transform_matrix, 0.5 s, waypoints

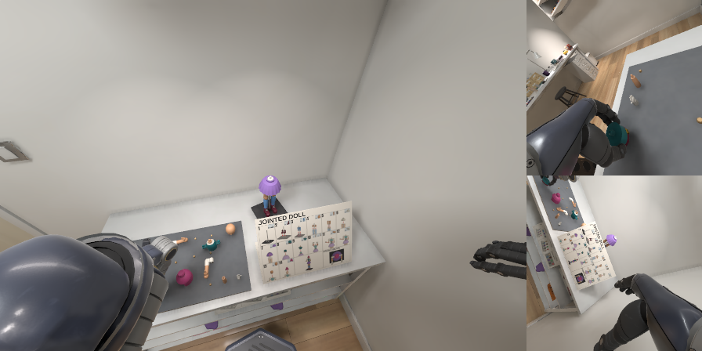R 358 -363 495, 30 -17 -94, 51 86 0, 96, tips 15 -12 123, 21 106 124, 4 106 125, -13 107 122, -28 104 102. L 132 484 65, 0 0 -100, 95 -30 0, 34, tips 16 -22 124, 24 -70 125, 6 -71 125, -10 -42 56, -22 -42 51. Base. Camera 109 30 849, 69 27 -68, 36 -93 0
right matrix: -0.810 0.506 0.296 0.358 0.476 0.863 -0.170 -0.363 -0.342 0.003 -0.940 0.495; gripper: 0.096; thumb: 0.015 -0.012 0.123; index: 0.021 0.106 0.124; middle: 0.004 0.106 0.125; ring: -0.013 0.107 0.122; little: -0.028 0.104 0.102
left matrix: 0.303 0.953 -0.001 0.132 0.953 -0.303 -0.002 0.484 -0.003 -0.001 -1.000 0.065; gripper: 0.034; thumb: 0.016 -0.022 0.124; index: 0.024 -0.070 0.125; middle: 0.006 -0.071 0.125; ring: -0.010 -0.042 0.056; little: -0.022 -0.042 0.051
base: 0.000 0.000 0.000

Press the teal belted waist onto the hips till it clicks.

right matrix: -0.810 0.506 0.296 0.358 0.476 0.863 -0.170 -0.363 -0.342 0.004 -0.940 0.495
left matrix: 0.650 0.760 -0.003 0.165 0.760 -0.650 -0.001 0.469 -0.002 -0.002 -1.000 0.099; gripper: 0.019; thumb: 0.017 -0.039 0.120; index: 0.023 -0.063 0.124; middle: 0.006 -0.062 0.123; ring: -0.011 -0.042 0.056; little: -0.021 -0.042 0.051
